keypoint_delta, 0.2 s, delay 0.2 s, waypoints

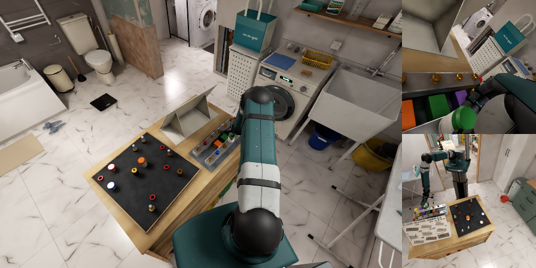R 194 899 698, 0 100 0, 14 0 99, 34, tips 15 22 124, 23 71 125, 6 71 125. Base. Head -18 52. Camera 1001, 0 79 62, 100 0 0

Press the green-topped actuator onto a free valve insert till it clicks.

R500505500502501514498501486t504536487i498482495m500481493 B500500500 E502500
